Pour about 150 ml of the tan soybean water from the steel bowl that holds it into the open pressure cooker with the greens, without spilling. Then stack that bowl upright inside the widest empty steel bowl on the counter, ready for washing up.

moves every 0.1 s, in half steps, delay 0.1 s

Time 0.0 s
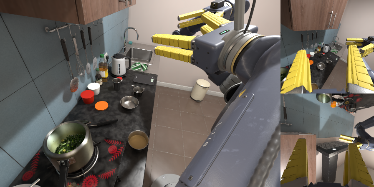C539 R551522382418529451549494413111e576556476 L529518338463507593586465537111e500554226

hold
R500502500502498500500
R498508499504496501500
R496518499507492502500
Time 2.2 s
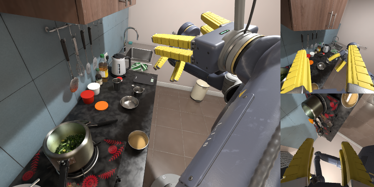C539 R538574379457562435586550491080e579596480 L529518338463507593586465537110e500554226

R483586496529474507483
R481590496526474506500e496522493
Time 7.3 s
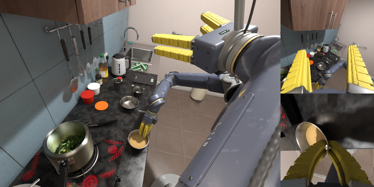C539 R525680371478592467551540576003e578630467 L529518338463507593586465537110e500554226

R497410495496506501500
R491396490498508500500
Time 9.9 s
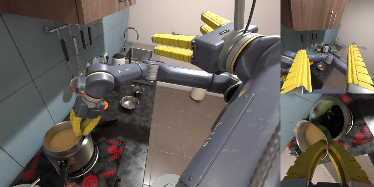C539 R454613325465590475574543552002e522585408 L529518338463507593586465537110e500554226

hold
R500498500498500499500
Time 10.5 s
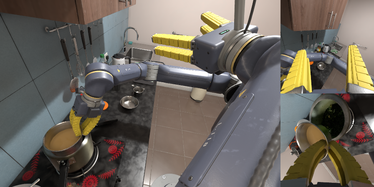C539 R454613325467590471575543551002e522586408 L529518338463507593586465537110e500554226

R501490498480500484500
R500490498475500483500e501528498
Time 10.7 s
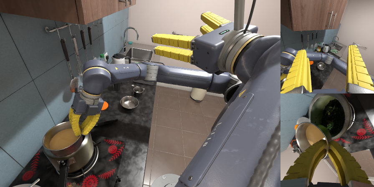C539 R454612324472590466577542548002e522587408 L529518338463507593586465537110e500554226

R500492498475500483500
R500494498475500481500
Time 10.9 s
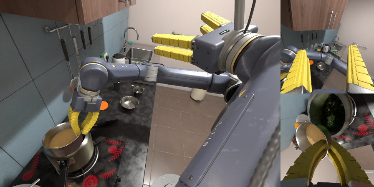C539 R454611324478588459579541545002e522590408 L529518338463507593586465537110e500554226

R500494500476500479500
R498494500478498479500
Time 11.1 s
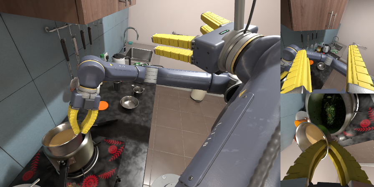C539 R454611324484586451582539542002e522592407 L529518338463507593586465537110e500554226

R499496502481498482500
R499496502484498483500
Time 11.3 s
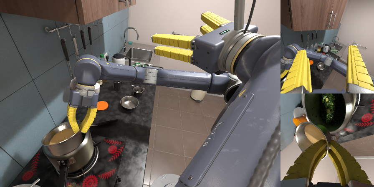C539 R454610324491583444585536539002e522593407 L529518338463507593586465537110e500554226

R499498502486498487500
R499498502489498490500
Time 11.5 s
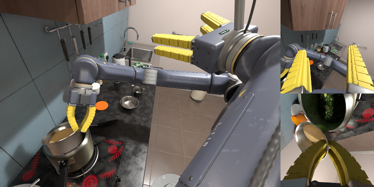C539 R454610324495580441586533538002e522594406 L529518338463507593586465537110e500554226

R499498502490500492500
R499496502490500494500
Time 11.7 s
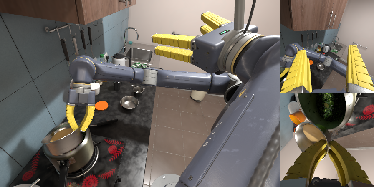C539 R454610324500578437588531537002e522594405 L529518338463507593586465537110e500554226

R499498502492498494500
R500498500492498492500
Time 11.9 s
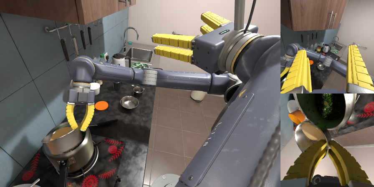C539 R454610325503575434589529536002e522595405 L529518338463507593586465537110e500554226

R499498502492498492500
R499498502492500494500
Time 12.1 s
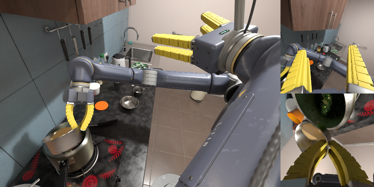C539 R454610325505574433589528537002e522595404 L529518338463507593586465537110e500554226

R499498502492500494500
R499498502490498492500
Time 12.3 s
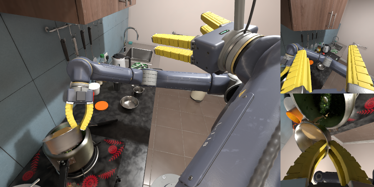C539 R453610325507572431590526536002e522595404 L529518338463507593586465537110e500554226

R499498502490498492500
R499498502492498494500
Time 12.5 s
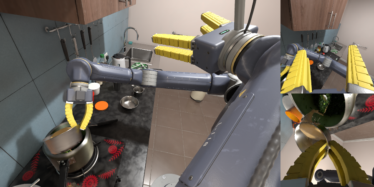C539 R453609325510568428590524536002e522595403 L529518338463507593586465537110e500554226

R499500502492498494500
R499500502492498492500
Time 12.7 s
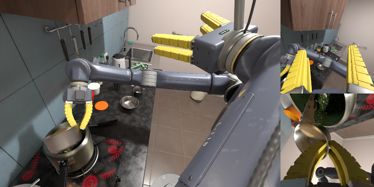C539 R453609325512566426591523536002e522595402 L529518338463507593586465537110e500554226

R499498502492498492500
R497496503492498494500
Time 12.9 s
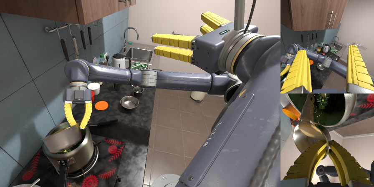C539 R453610326515563424591521536002e522595401 L529518338463507593586465537110e500554226

R499498502490498494500
R499500504490498494500
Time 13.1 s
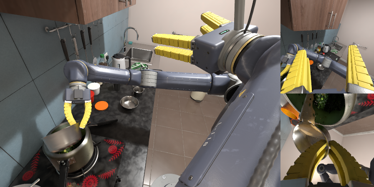C539 R453609326517561423591520536002e521594400 L529518338463507593586465537110e500554226

R497500505492498492500
R497498503492498492500
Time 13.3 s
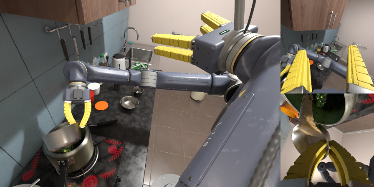C539 R453609326519558421591519536002e521595399 L529518338463507593586465537110e500554226

R497498503492498494500
R499498504492498494500
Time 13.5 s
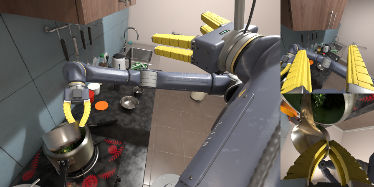C539 R452609327522555419592517536002e521594398 L529518338463507593586465537110e500554226

R499498502492498492500
R497500503492498492500
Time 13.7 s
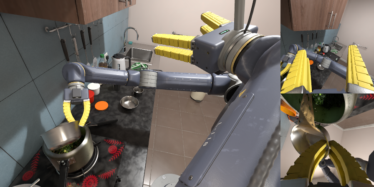C539 R452609327523553418592516536002e521593397 L529518338463507593586465537110e500554226

R497500503490498494500
R497498505492500494500
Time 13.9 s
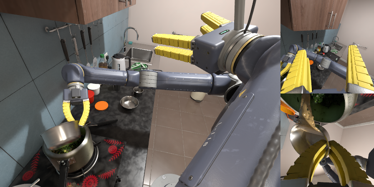C539 R452609327526549417592514537002e520592394 L529518338463507593586465537110e500554226

R499498502493500496500
R499498502495498497500
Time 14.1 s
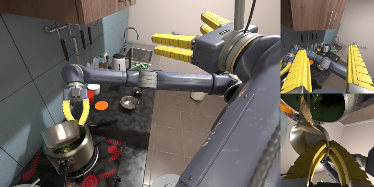C539 R452609328527546415592513536002e520591393 L529518338463507593586465537110e500554226

R500500502498498499500
R500498500
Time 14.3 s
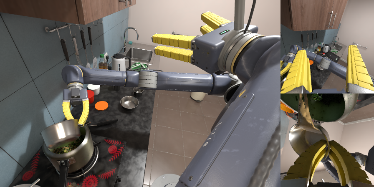C539 R451609328528544414592512537002e520591392 L529518338463507593586465537110e500554226

R500500500
hold
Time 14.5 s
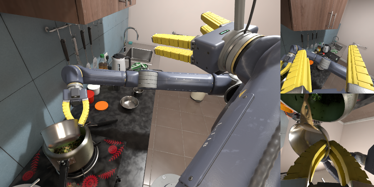C539 R452609328529544415592512537002e520590391 L529518338463507593586465537110e500554226

hold
hold
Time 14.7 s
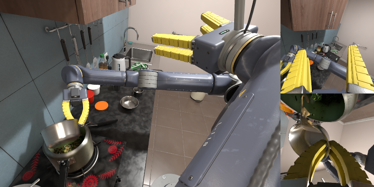C539 R451609328528544415592512537002e520590391 L529518338463507593586465537110e500554226

hold
hold
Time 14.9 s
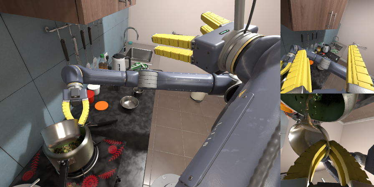C539 R451609328528544415592512537002e520590391 L529518338463507593586465537110e500554226

R501500498502500501500
R503500497508500506500
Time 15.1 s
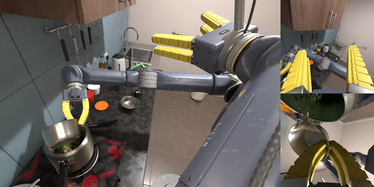C539 R451609328528544415592512537002e520590391 L529518338463507593586465537110e500554226

R503502495513500509500
R503502495515500513500
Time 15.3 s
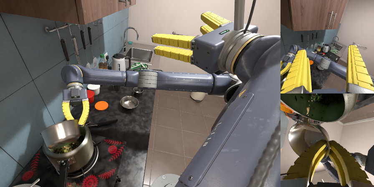C539 R452609328528546416592512537002e520590392 L529518338463507593586465537110e500554226

R504500493518500514500
R506500492523500517500
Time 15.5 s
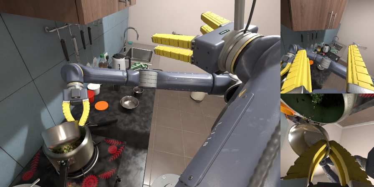C539 R452609327526552418591514538002e520591394 L529518338463507593586465537110e500554226

R505500495525500519500
R504500493528500520500e501494512
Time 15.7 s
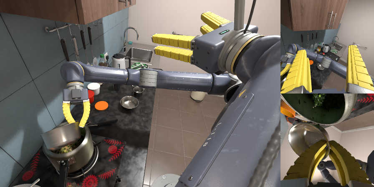C539 R453609326523560423591516539002e520591396 L529518338463507593586465537110e500554226

R506500492528500520500
R506502492530500522500
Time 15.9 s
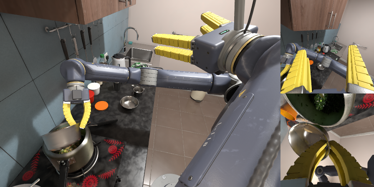C539 R453609326518568429589518541002e520590398 L529518338463507593586465537110e500554226

R503502495530500522500
R503502495530500523500
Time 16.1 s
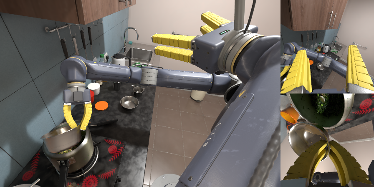C539 R454610325513577437588520543002e521589399 L529518338463507593586465537110e500554226

R501502498530498523500
R502504500530498522500
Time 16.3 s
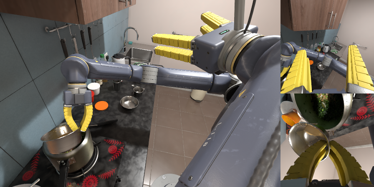C539 R454610324506584446586523545002e520586400 L529518338463507593586465537110e500554226

R500502500529500520500
R500504500528500520500
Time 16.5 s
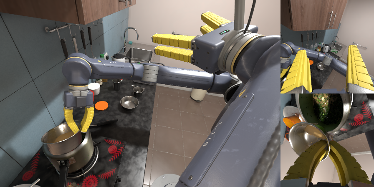C539 R454611324500589455584524548002e520584400 L529518338463507593586465537110e500554226

R500506500526500521500
R500508502523500517500
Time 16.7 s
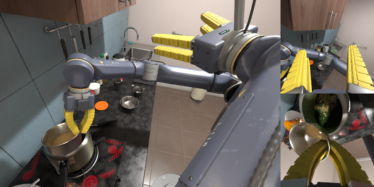C539 R454611324495593462583525550002e520581400 L529518338463507593586465537110e500554226

R500508502522500515500
R499504502517500512500
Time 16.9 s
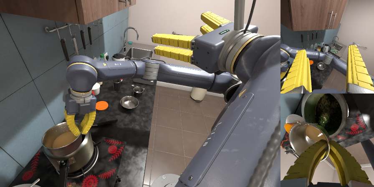C539 R454612324488595471581526552002e520579399 L529518338463507593586465537110e500554226

R498504500515500511500
R498502500510500508500
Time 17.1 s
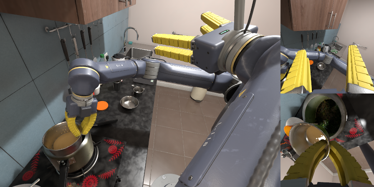C539 R454613325483596479580526554002e520577399 L529518338463507593586465537110e500554226

R500502500508500506500
hold
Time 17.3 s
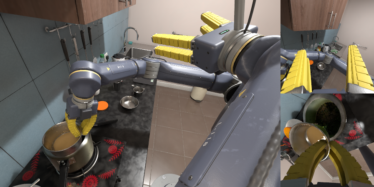C539 R454613325480597484579526555002e520576398 L529518338463507593586465537110e500554226

hold
hold
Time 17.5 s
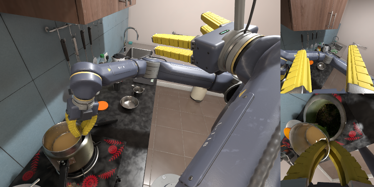C539 R454613325479597485579526556002e520576398 L529518338463507593586465537110e500554226

hold
R504498509e500508508
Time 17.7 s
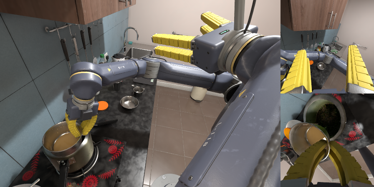C539 R454613325479597485579526556002e520576398 L529518338463507593586465537110e500554226

R509498520500502500500
R518496541500504500500
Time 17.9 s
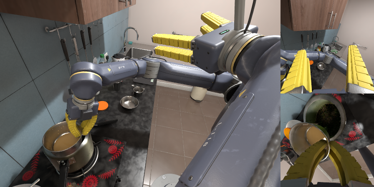C539 R454613325479597485579526556002e520576399 L529518338463507593586465537110e500554226

R526494557500506500500
R536494580500508498500
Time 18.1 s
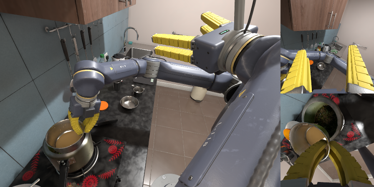C539 R455613327478597485579526555002e521577403 L529518338463507593586465537110e500554226

R544496594500510498500e526508597
R548498604500512498500e533512601
